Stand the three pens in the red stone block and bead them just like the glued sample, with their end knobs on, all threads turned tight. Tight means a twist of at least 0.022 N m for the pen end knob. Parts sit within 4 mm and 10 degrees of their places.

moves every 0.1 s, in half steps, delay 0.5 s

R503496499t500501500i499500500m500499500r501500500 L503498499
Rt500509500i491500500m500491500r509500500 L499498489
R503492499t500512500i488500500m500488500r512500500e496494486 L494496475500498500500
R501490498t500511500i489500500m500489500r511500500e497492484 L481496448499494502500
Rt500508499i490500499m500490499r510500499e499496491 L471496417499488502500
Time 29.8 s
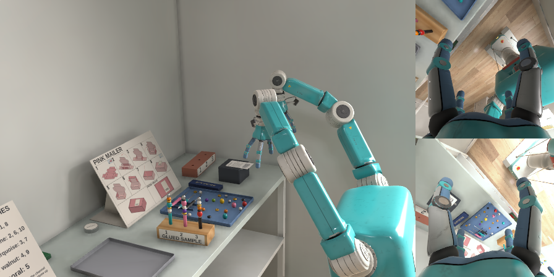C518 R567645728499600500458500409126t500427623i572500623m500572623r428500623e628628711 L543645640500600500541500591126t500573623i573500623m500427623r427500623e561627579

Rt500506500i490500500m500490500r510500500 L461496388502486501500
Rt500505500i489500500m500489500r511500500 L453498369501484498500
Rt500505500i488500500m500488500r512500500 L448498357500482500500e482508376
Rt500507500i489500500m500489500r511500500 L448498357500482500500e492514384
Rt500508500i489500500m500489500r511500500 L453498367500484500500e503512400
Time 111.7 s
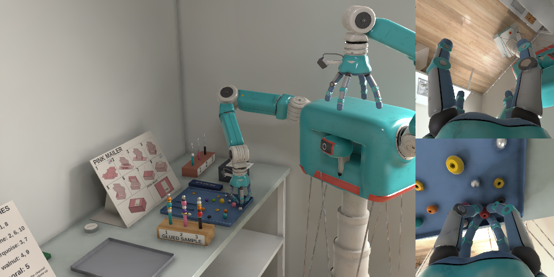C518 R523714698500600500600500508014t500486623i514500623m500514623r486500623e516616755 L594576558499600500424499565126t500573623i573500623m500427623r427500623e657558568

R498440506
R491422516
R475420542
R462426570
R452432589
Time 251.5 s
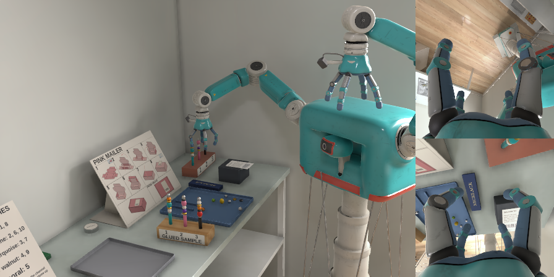C518 R488671760499600501599501517087t500447623i548500623m500548623r452500623e551596787 L594575558499600500424499565126t500573623i573500623m500427623r427500623e657558568

R557576411498490499500t500512500i487500500m500488500r513500500
R550580419500492500500t500512500i487500500m500487500r513500500
R545578428500494500500t500513500i487500500m500487500r513500500
R538564443500496500500t500513500i488500500m500488500r512500500
R525544462500496500500t500513499i493500499m500493499r507500499
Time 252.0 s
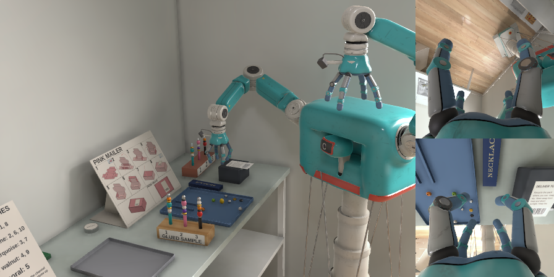C518 R505681731500600500595500531058t500459623i531500624m500531623r469500624e546601787 L594576558499600500424499565126t500573623i573500623m500427623r427500623e657558568

R513522479t500513500i495500499m500495499r505500499
R506506494t500503498i493500497m500494497r507500497
Rt500501498i493500497m500493497r507500497
Rt500501500i499500500m500499500r501500500
Rt500505500i498500499m500497499r503500499
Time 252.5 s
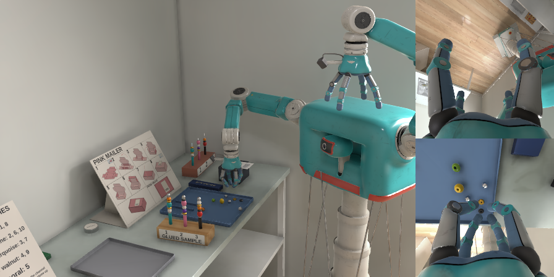C518 R516701712500600500593500537021t500479624i514500624m500514624r486500624e532624780 L594576558499600500424499565126t500573623i573500623m500427623r427500623e657558568

Ri498500499
Rt500501501i502500501m500501501r498500501
Rt500501500i498500499m500498499r501500499
Rt500502499i496500498m500496498r503500498
Rt500501500i501500500m500501500r499500500
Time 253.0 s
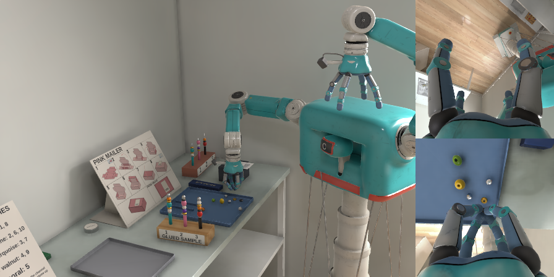C518 R517703710500600500593500537009t500487622i508500622m500509622r492500622e530628778 L594575558499600500424499565126t500573623i573500623m500427623r427500623e657558568

Ri502500501m500501501r498500501
R500508500
R500526500
R500538500
R500544500
R500538500
R496522501
R492508506
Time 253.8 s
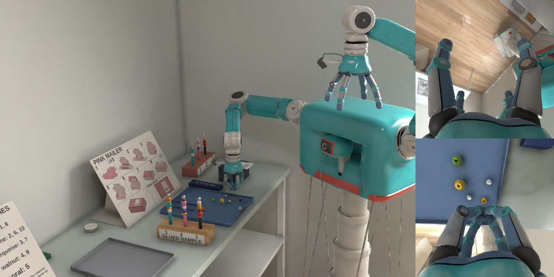C518 R517704710500600500593500537006t500490623i509500623m500510623r491500623e530629778 L594576558499600500424499565126t500573623i573500623m500427623r427500623e657558568

R489500507
R489498507
hold
hold
hold
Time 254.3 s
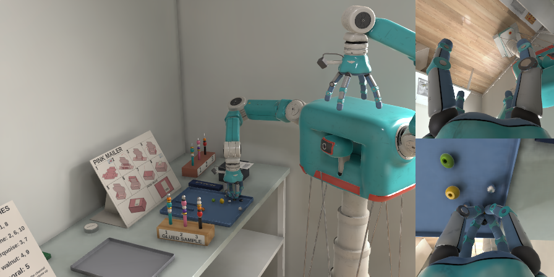C518 R516714710500600500593500537006t500490623i509500623m500510623r491500623e529635777 L594576558499600500424499565126t500573623i573500623m500427623r427500623e657558568

hold
hold
hold
R500480500
R500460500
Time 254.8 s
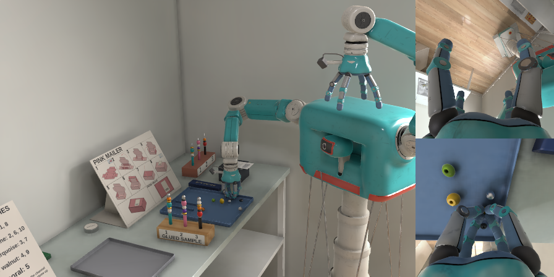C518 R514714711500600500593500537006t500490623i509500623m500510623r490500623e529635777 L594576558499600500424499565126t500573623i573500623m500427623r427500623e657558568

R500450500
R502454501
R500472500
R500490500
hold
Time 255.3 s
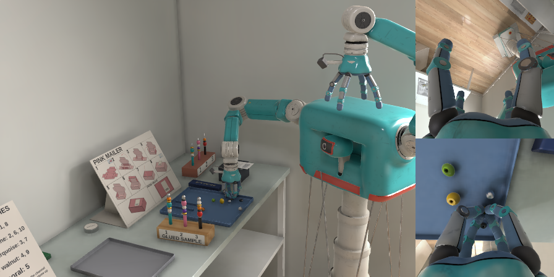C518 R515713711500600500593500537006t500490623i509500623m500510623r490500623e529634777 L594576558499600500424499565126t500573623i573500623m500427623r427500623e657558568

hold
Ri501500501m500501500r499500500
Rt500491504i512500504m500509503r488500504
Rt500473507i541500506m500528506r459500506
Rt500452504i563500498m500544504r437500499
